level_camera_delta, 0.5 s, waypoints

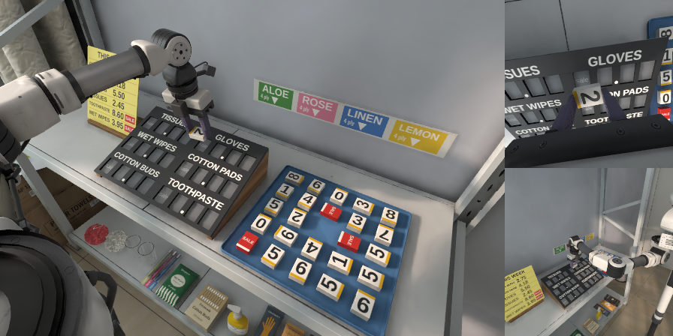R -133 418 627, 14 98 12, 89 -7 -45, 45. Base. Camera 567, 2 66 75, 100 -2 0

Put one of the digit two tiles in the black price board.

R421501553490407484494 B500500500
